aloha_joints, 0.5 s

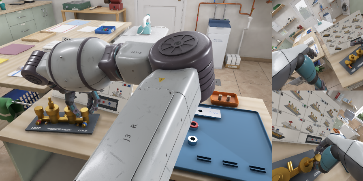R joints 145 21 -106 105 74 -98 124, 750 5 71, 0 0 -100, 73 -69 0, 27, tips 21 34 153, 35 81 154, 9 82 154. L joints 132 67 -57 113 81 -98 42, 674 349 314, 0 0 -100, -100 0 0, 119, tips 21 14 152, 30 -130 154, 6 -130 154. Torso joints 274. Camera 165 -341 547, 84 19 -51, 22 -98 -1
[2.306, 1.164, -0.994, 1.976, 1.406, -1.712, 0.740, 1.00, 0.021, 0.014, 0.152, 0.030, -0.130, 0.154, 0.006, -0.130, 0.154, 2.535, 0.365, -1.847, 1.824, 1.297, -1.718, 2.163, 0.23, 0.021, 0.034, 0.153, 0.035, 0.081, 0.154, 0.009, 0.082, 0.154, 0.274]

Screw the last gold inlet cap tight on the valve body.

[2.306, 1.165, -0.994, 1.976, 1.406, -1.712, 0.739, 1.00, 0.021, 0.014, 0.152, 0.030, -0.130, 0.154, 0.006, -0.130, 0.154, 2.522, 0.598, -1.831, 1.967, 1.155, -1.176, 1.319, 0.25, 0.021, 0.033, 0.153, 0.034, 0.083, 0.155, 0.009, 0.083, 0.154, 0.274]
